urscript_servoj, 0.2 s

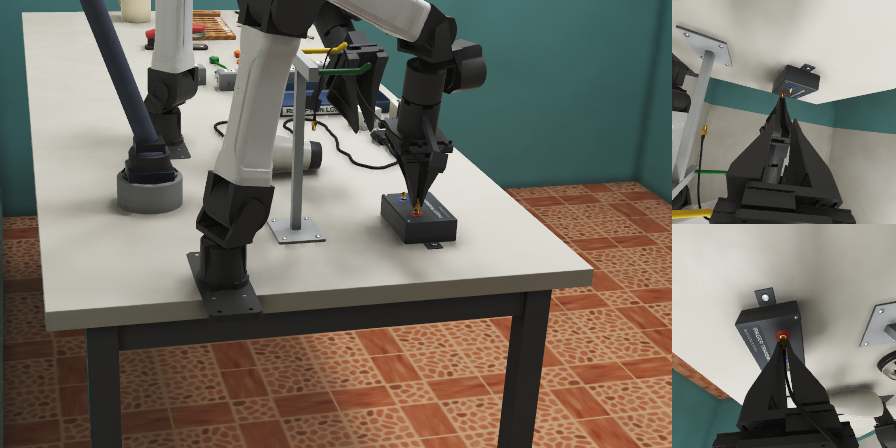R joints 21 12 104 60 79 -70, 366 -194 59, -1 20 -98, -100 -2 0, 8. L joints 41 2 116 14 61 -23, 328 -27 121, 16 -79 -59, 98 21 0, 23. Camera -180 -1631 634, 26 89 -38, 96 -27 4
servoj([0.3582, 0.2133, 1.8171, 1.0446, 1.3751, -1.2275]) # right
rq_move(228) # right
servoj([0.7230, 0.0315, 2.0316, 0.2413, 1.0630, -0.4073]) # left
rq_move(177) # left

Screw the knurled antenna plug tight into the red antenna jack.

servoj([0.3533, 0.2090, 1.8250, 0.9705, 1.4220, -0.8095]) # right
rq_move(240) # right
